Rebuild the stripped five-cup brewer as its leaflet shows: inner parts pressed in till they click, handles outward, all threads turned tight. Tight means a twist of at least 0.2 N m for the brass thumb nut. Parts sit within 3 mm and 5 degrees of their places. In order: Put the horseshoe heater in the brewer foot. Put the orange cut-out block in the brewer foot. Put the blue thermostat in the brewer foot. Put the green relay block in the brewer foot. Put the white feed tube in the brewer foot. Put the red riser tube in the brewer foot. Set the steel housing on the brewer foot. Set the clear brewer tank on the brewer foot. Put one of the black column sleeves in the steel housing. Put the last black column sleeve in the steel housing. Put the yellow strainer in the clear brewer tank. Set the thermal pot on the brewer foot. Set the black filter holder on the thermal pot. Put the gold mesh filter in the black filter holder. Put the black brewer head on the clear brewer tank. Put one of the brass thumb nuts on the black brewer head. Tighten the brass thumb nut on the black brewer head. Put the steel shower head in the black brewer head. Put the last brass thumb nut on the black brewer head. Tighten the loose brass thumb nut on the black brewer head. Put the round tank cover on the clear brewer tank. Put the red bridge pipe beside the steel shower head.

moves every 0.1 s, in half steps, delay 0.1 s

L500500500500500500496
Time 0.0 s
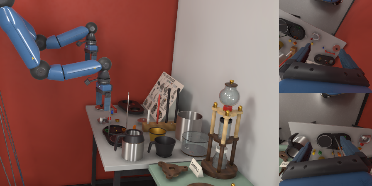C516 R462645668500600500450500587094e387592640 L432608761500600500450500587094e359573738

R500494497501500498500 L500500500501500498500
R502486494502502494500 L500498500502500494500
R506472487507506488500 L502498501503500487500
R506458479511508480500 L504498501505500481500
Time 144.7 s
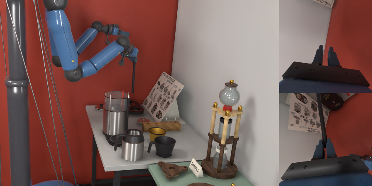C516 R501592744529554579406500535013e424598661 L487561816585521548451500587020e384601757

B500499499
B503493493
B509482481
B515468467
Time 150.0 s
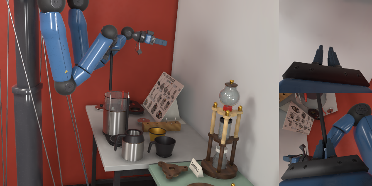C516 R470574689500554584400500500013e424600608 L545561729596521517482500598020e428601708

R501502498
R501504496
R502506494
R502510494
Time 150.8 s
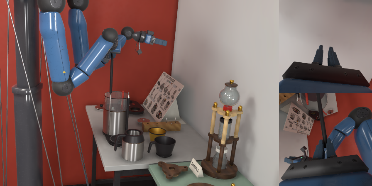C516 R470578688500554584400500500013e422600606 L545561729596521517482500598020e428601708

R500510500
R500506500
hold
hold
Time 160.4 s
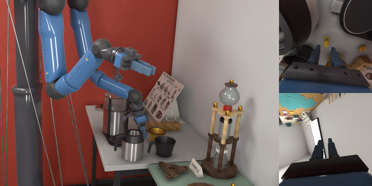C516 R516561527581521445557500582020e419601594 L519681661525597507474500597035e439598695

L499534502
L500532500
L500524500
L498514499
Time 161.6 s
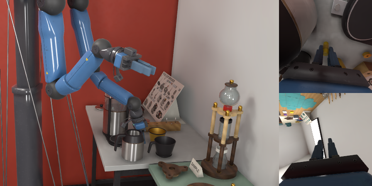C516 R516561527581521445557500582020e419601594 L519690661525596507474500597019e442598693

hold
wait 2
L500488500
L500474500
L499454502
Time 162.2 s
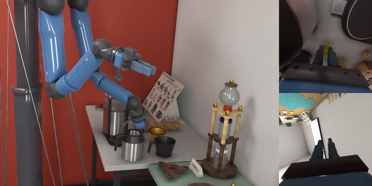C516 R516561527581521445557500582020e419601594 L519688661525596507474500597018e441598694

L499432502
L500412500
L500398500
L500392500
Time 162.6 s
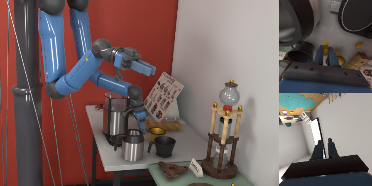C516 R516561527581521445557500582020e419601594 L519675661526596507474500597018e437599697

L499392502
L502390501
L502390501
L500392500
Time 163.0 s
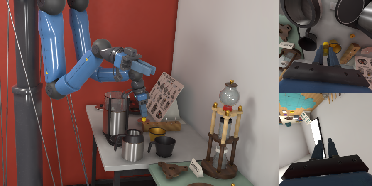C516 R516561527581521445557500582020e419601594 L518647661526596507475500597018e435600698

L497398503500502500500
L490414510500508500500
L481434518500514500500
L466460529502522501500
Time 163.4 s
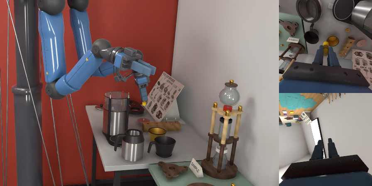C516 R516561527581521445557500582020e419601594 L517627663526596505479500598018e437599697

L456480539502530501500
L451492542500534500500
L447498544500536500500
L445500546500538500500
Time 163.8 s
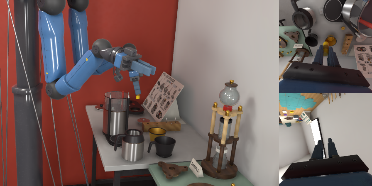C516 R516561527581521445557500582020e419601594 L507623671527596499502500600018e428601702

L447500544500538500500
L447500544502536501500
L445502546502536501500
L445502546500538500500
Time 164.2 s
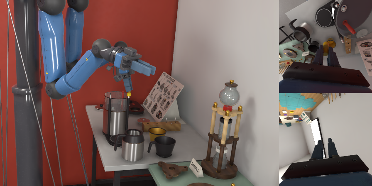C516 R516561527581521445557500582020e419601594 L495623681525596492530500595018e414601708

L445500546501538498500
L445500546501538498500
L447502544502536501500
L453512539502532501500
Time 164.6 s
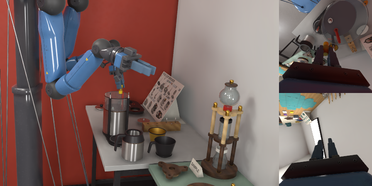C516 R516561527581521445557500582020e419601594 L483623692523596485556500583018e398598709

L461524533500528500500
L471540523500520500500
L483550515502512501500
L492554507
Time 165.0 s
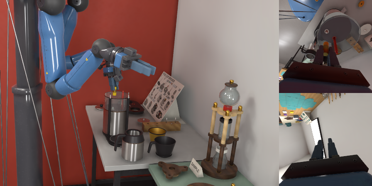C516 R516561527581521445557500582020e419601594 L475630698519596481570500571018e388595704

L497554503
L499546502501500498500
L500536500
L500526500
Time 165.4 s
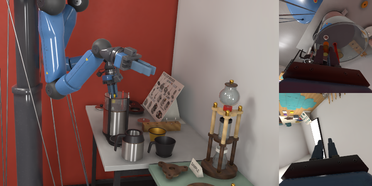C516 R516561527581521445557500582020e419601594 L475640699519597482571500570018e385594703

L500516500
L500506500
hold
hold
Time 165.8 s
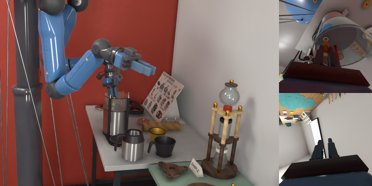C516 R516561527581521445557500582020e419601594 L475644699519596482571499570018e384593703

L500502500
L497504500
L497508500499500502500
L497514500
L498516499
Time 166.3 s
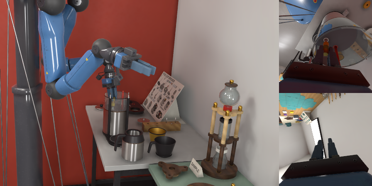C516 R516561527581521445557500582020e419601594 L474645699518597481571500570018e384593703

L498516499
L500516500
L500514500
L500510500
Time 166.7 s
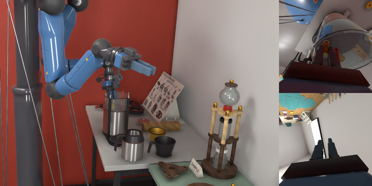C516 R516561527581521445557500582020e419601594 L474649698518597481571500570018e384593703

L500508500
hold
hold
hold
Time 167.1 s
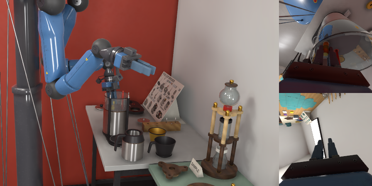C516 R516561527581521445557500582020e419601594 L474650698518596481571500570018e384593703

L500504500500500500510
L500504500500500500509
hold
hold
hold
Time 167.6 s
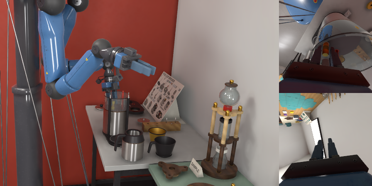C516 R516561527581521445557500582020e419601594 L474650698518596481571500570027e383593703

hold
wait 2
R498508509502498501515 L500490500
R497520520503494505500 L500480500
R491536537508490512500 L500462500
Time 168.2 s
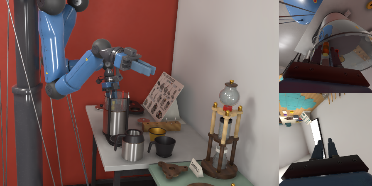C516 R516562527581521445556500583020e418601594 L474650698518596481571500570027e383593703

R487550551510488516500 L499446502498498499500
R485562567511484522500 L502430501495492496500
R483572576513480526500 L507420501493488492500
R481576577514480527500 L525416504490482487500
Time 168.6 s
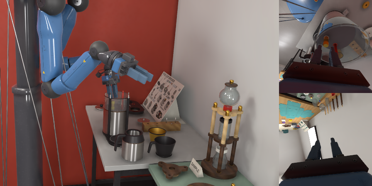C516 R514573538582535455548500588035e412601599 L474638699520596480569500572027e383593702

R481576577512480527500 L542420508485476483500
R481576577512478527500 L563430514484474482500
R481576577510478529500 L579438520487474482500
R481576577509480530500 L589442523488472480500
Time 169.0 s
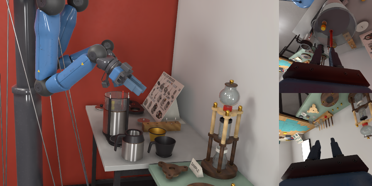C516 R509589556579555472534500594035e403601603 L483621700535590476556500583027e389595700

R481574577507480529500 L592444525488472477500
R479574578507480529500 L594446527489472476500
R476574578507480529500 L594444527492472475500
R476572575505478529500 L593442528493472477500
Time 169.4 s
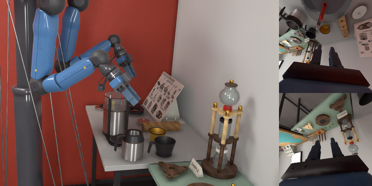C516 R505606573567573487519501598035e398600603 L503608706554581477538500593027e403599702

R477574574502478530500 L593442528494472475500
R477574574502480530500 L593444528496472473500
R476572575502480530500 L590444531496472473500
R476570575502480530500 L581444537497472475500
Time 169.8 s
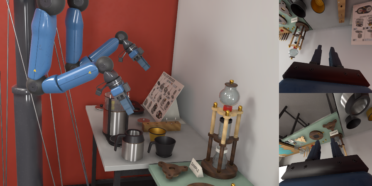C516 R500623590551586498503501600035e396600601 L524596712572568488517500599027e417601705

R476570575500480528500 L566444545499472476500
R475570572497480529500 L544444561500470474500
R475570572496480530500 L522444574503470474500
R472570573496480530500 L502444587504472475500
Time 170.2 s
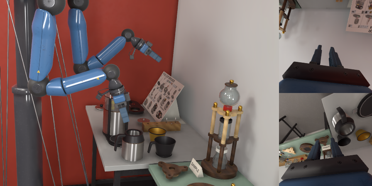C516 R495639606530595503488501599035e399600597 L539583722584553504495501600027e427601707

R474568571496480527500 L489446597504472475500
R478560562496482525500 L484448600506472474500
R482550552495484522500 L484448597507472475500
R486536537497488516500 L485452586509474479500
